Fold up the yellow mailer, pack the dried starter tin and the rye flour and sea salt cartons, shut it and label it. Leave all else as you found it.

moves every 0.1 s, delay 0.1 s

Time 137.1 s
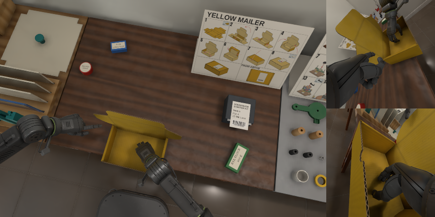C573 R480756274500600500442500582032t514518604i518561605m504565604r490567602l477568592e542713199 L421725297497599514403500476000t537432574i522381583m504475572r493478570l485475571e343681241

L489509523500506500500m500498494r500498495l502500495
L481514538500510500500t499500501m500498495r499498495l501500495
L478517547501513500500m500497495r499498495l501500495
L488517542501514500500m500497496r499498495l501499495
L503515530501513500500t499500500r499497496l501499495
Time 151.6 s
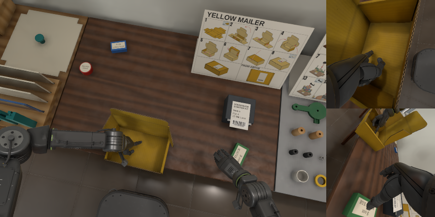C573 R562733263523593527422501563078t513493604i518582606m503585605r490586602l477585587e579662170 L458753276460585465435447445000t536433575i523374574m504470561r492472555l483471551e390673273

R542506515509489495500 Li498505507
R532505511507491496500 Li498507510
R519503507 Li497510513
Li497513515
Li498513515
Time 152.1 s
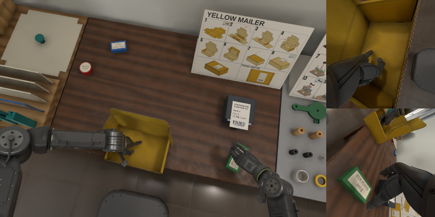C573 R578735269523588540414499551078t513493604i518582606m503585605r490586602l477585587e577671173 L458753276460585465435447445000t536433575i523374574m504470561r492472555l483471551e390673273

Li498513515
Li498513515
R499501500
R499509500 Li498513515
R500519499500499500500
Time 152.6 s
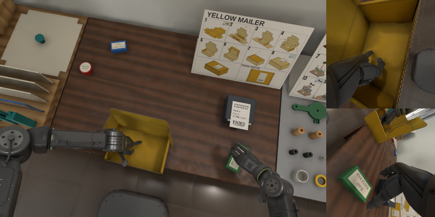C573 R578736269524588540414500551078t513493604i518582606m503585605r490586602l477585587e577672173 L458752276460585465435447445000t536433575i523375575m504470561r492472555l483471551e390673273

R500529499
R500535499
R499534499
R498530500 Li498513515
R498526500500500499500
